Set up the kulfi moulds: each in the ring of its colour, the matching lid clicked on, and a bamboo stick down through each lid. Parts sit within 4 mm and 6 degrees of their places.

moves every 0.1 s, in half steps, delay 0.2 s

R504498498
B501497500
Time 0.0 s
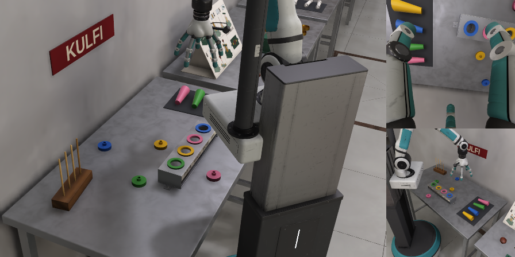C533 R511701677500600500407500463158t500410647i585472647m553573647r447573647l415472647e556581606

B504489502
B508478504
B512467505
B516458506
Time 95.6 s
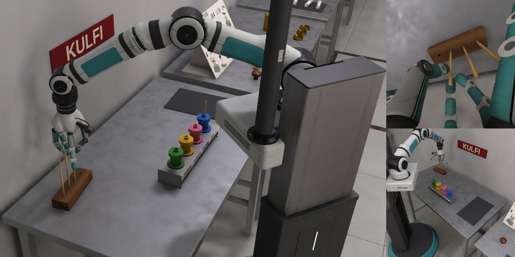C533 R407744575500600500400500502013t500486647i612463629m509512647r492512647l391464633e499635576

Rt500505500m496495500r503496500
Rt500505500m496495502r504496500
Rt500502498m498497499r502499498
Rt500505496i498501502m496495494r503496496l498500498
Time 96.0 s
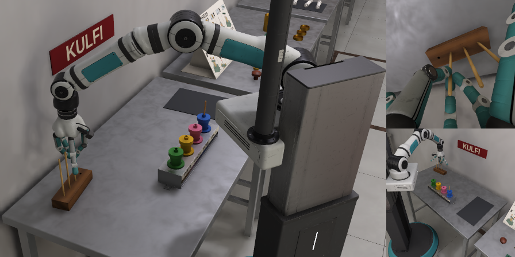C533 R408746575500600500400500502004t500490647i612463629m506508648r494508647l391464633e499635576

R504490498i495502505m496495493l502501501
R502460499i493503506m497496495l504501503
R510434502i493502506r502497498l503501502
R534424518500504500500i494502505l501500501
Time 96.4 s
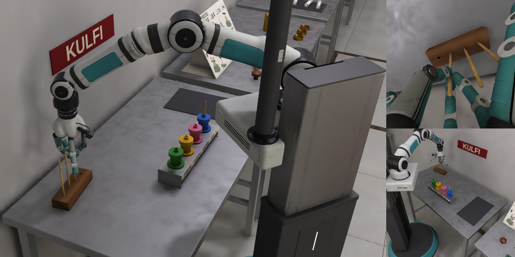C533 R408745575500600500400500502002t500491646i611464631m505507647r494507646l393465635e499635576

R558430533500506500500i495502504
R577440545500508500500i498501502
R586452552500508500500
R591460554499508498500
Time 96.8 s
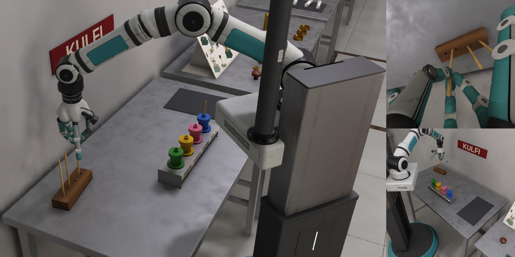C533 R415730580500600500400500505002t500491646i602467638m505507646r494507646l398467639e508616579

R591464554499508498500
R591466554502508499500
R592466555502508499500
R594466555501508497500
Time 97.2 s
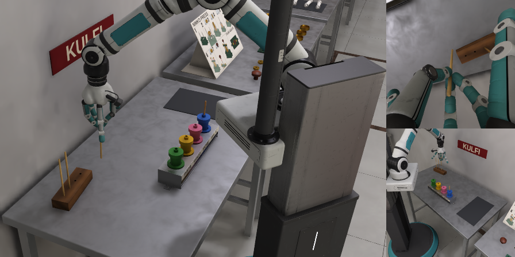C533 R432722590500600499401500511002t500491646i601467639m505507646r494507646l397466638e518604583

R592468555499508498500
R592470555500508500500
R592472555500508500500
R594472555501508497500
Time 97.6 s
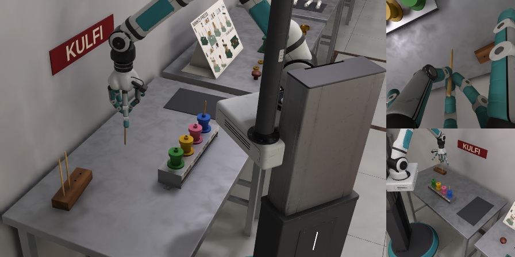C533 R451716602500600500401500517002t500491646i601467639m505507646r494507646l397466638e532592586

R594472555501508497500
R594474555502508499500
R594476555500508500500
R594478555499508498500
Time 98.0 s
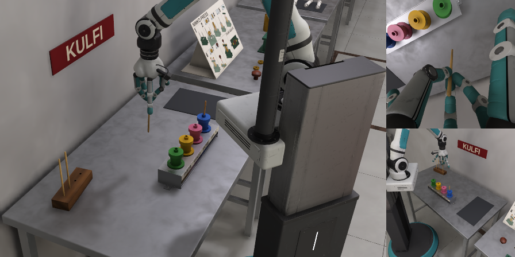C533 R471710614500600500403500522002t500491646i601467639m505507646r494507646l397466638e547584589

R595480557501508497500
R595484557502508499500
R590490554502508499500m498495498r502496498l501501500
R577502545501506497500
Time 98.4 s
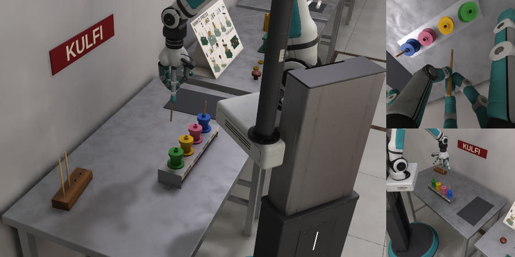C533 R491706626500600500404500528002t500491646i601467639m505507646r494507646l397466638e561579588

R557510534501504497500
R530508518l505501503
R511502504500502500500l507502504
R502498499
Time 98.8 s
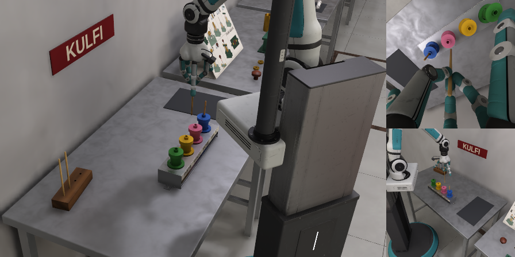C533 R507706636500600500405500533002t500491646i601467639m505507647r494507646l399467638e568578588

hold
hold
R511514491
R518530481
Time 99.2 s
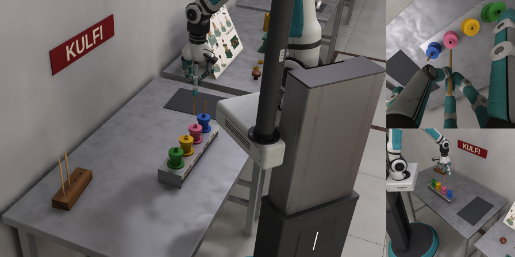C533 R507706637500600500406500533002t500491646i601467639m505507647r494507646l405469642e568578588

R515534485
R507530495
R502532499
R502534499
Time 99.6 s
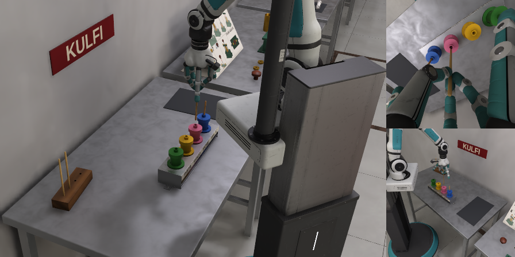C533 R510712634500600500406500533002t500491646i601467639m505507647r494507646l406469642e566578589

R504536498
R504532498
R502520499
R502506499
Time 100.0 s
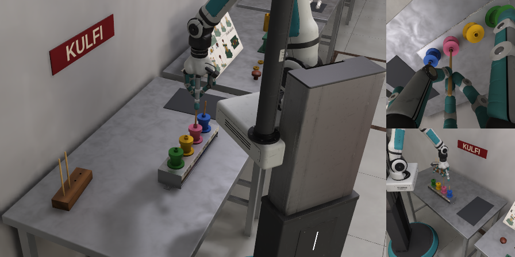C533 R510719634500600500406500533002t500491646i601467639m505507647r494507646l406469642e562579592

hold
hold
R502530499502500499500
R501566497
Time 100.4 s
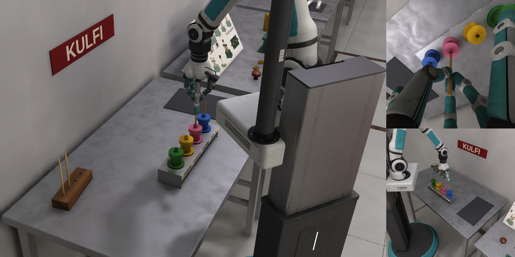C533 R510722634500600500406500533002t500491646i601467639m505507647r494507646l406469642e561580594

R499588498502500499500
R502588499t500504498i501500499m498496497r501497498
R504572498t500501499i501500500m499499499r500499499
R504548498t500499500m500501500r500501500
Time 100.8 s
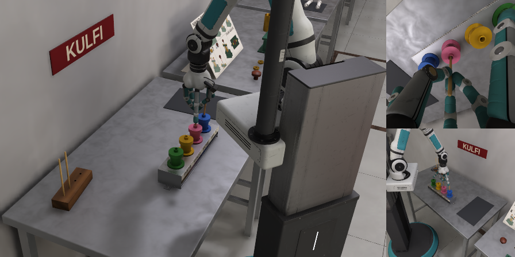C533 R509733634501600501406501533002t500491646i601467639m505507647r494507646l406469642e552584600

R504524498m501501500r500501500
Rt500499500i501500500r500501500
Ri499500501m501501500r499501500
Rt500497500i499500501m502502500r498502500
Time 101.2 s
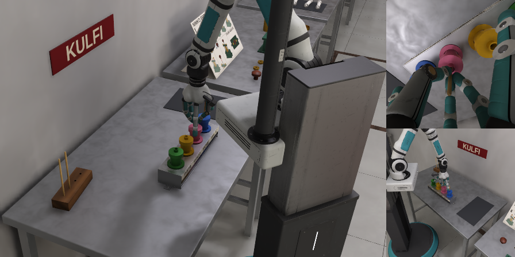C533 R509745634501600501406500533005t500489647i601468639m506508647r494508646l406469642e544590606

Rt500494500i503499497m504506500r496505500l494498496
Ri506498495m504506500r497505500l489496493
R502480499t500496500i505498496l486496490
R502450499i511496491l489496492
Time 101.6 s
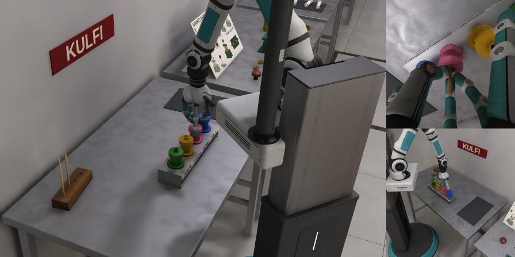C533 R509745634501600501406500533011t500486647i601468639m508510647r492510646l405469642e544590606

R492428492l492498494
R479422483i507498494
R456434469i504499496r500501500l498499498
R431456454
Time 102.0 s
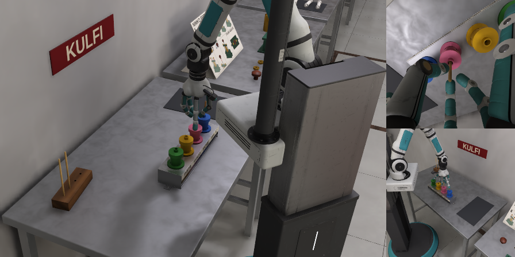C533 R509736633501600501406500533020t500482647i608465633m511514647r490514646l389464631e550586601

R417474445i503499497
R413482442i502499498l498500498
R413486442
R413488442i503499497
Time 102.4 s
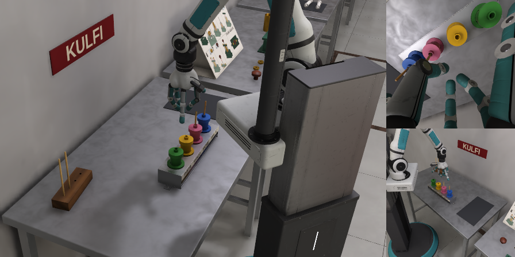C533 R495726624501600502406500533020t500482647i610465632m511515647r490514646l389464631e550583594

R413488442l497499497
R413488442
R415490441i503499497
R415492441l498499498
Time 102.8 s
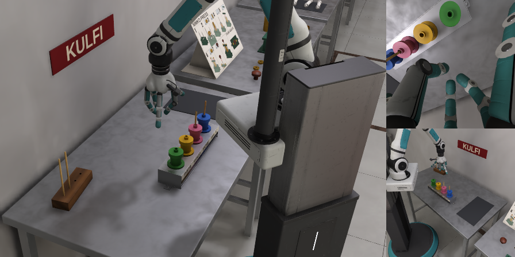C533 R476724612501600502406501533020t500482647i610464632m511515647r490514646l389464631e542587590

R413492442
R413492442
R413494442l500500499
R413496442
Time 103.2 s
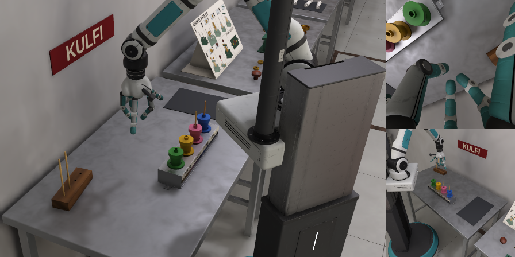C533 R457722599501600501406501533020t500482647i611464631m511515647r490514646l387463629e532592585

R414496444
R416496443499500503500l498499498
R415498441l498499498
R413500442
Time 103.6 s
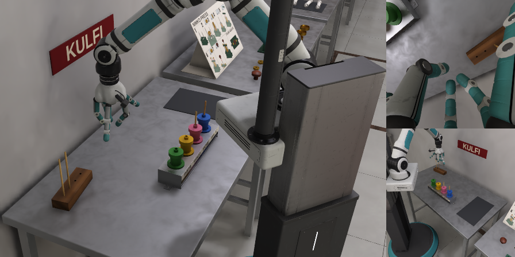C533 R438721587501600501406501533020t500482647i611464631m511515647r490514646l390464632e521600581

R413504442498500501500l496499496
R415508441
R425514448
R440522459
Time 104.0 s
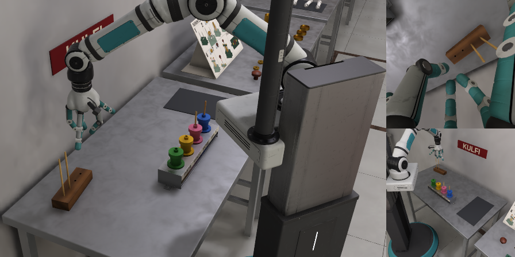C533 R416722572501600501406501534020t500482647i611464631m511515647r490514646l390464632e507618574

R465518474
R487508490
hold
hold
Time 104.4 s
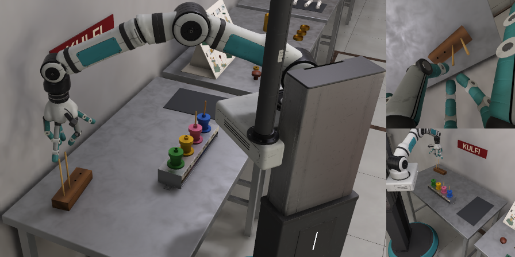C533 R405726565501600501406501534020t500482647i611464631m511515647r490514646l389464631e501629571

R503500501
R502518499
R502538499499500503500
R504560500
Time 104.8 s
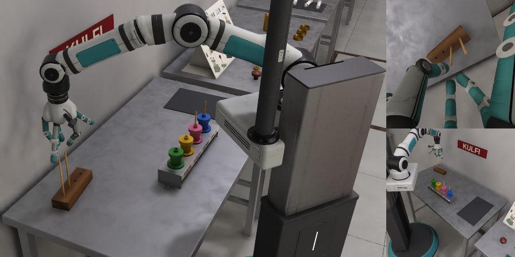C533 R405726565501600500406501534020t500482647i611464631m511515647r490514646l389464631e501630571

R504572500t500502500m498498500r501499500l498499498
R506568499t500505500m496496500r502496500
R504550498t500505500m496495500
R504526500t500505500m496495499r503496500
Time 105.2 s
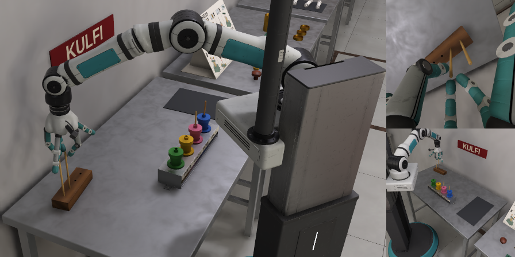C533 R405740565500600500406500534018t500483647i611464631m510514647r490514646l389464631e498637571

Rt500505500m496495499r503496500
Rt500505500m497495500r503496500
Rt500505500m496495501r504496500
Rt500501500m496495502r504496501
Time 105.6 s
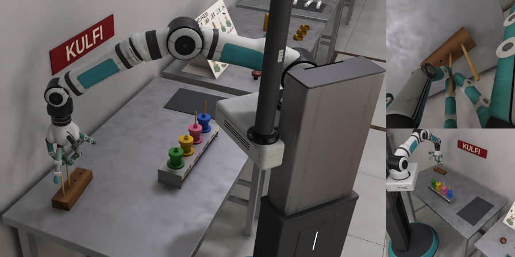C533 R405746565500600500406500534007t500489647i611464631m506509647r492510647l389464631e498639571

Rt500504497i501500499m497497496r502497497l499500499
R502494499t500506496i498501502m496494493r503495495l502501502
R502466499i495502504l505502504
R505436502i494502505m497496496l506502505
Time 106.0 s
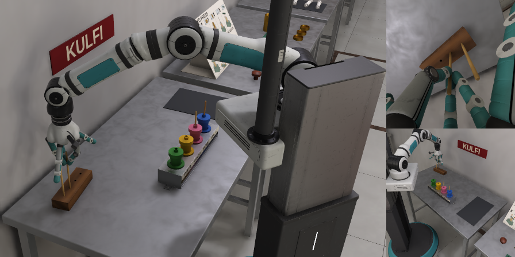C533 R405746565500600500406500534002t500490648i611464631m505506650r494508649l389464631e498639571

R530422513i495501504m498497497l505502504
R557426530i498500501l506502505
R578436542
R588448546
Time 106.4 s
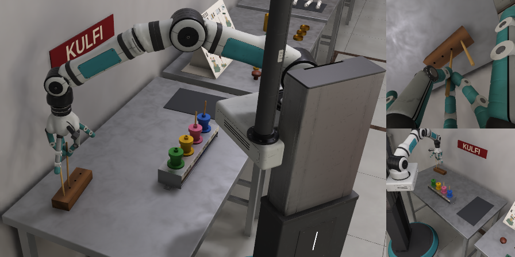C533 R408733567499600500406499533002t500491647i603467638m505506646r494508647l395466636e503624573

R595456548i502500499m497497498r503495497l501500500
R596460549
R596462549
R594464550
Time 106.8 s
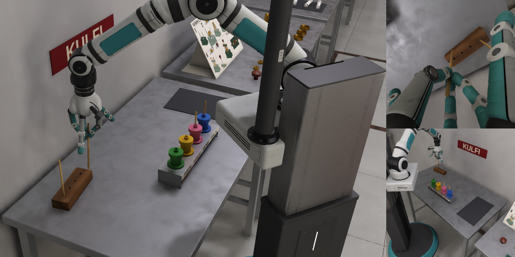C533 R427723577499600500406499533002t500492647i599468640m505506646r494508647l400468640e517604578

R597466551
R597466551
R597466551
R597468551
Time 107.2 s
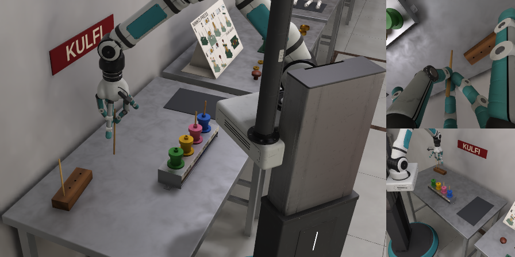C533 R447716588499600500406499534002t500492647i602467639m505506646r493508647l403469642e533591582

R597472551
R597472551
R597474551
R598476553
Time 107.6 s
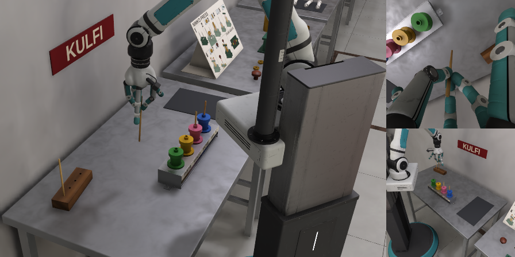C533 R465710598499600500406499534002t500492647i602467639m505506646r493508647l403469642e545584584

R600480552
R597484551m497498499r502494497
R583498544
R565510535
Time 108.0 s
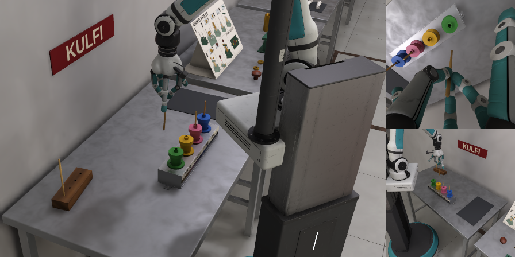C533 R488705611499600500406499533002t500492647i602467639m505506646r493508647l403469642e565578583

R537510519
hold
R503498501m498498498r505495497
hold
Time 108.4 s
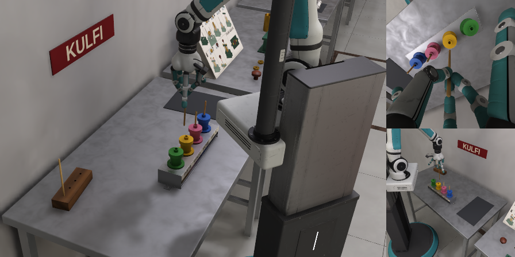C533 R499706617499600500406499534002t500492647i602467639m504506647r492508647l403469642e569577583

hold
hold
hold
hold
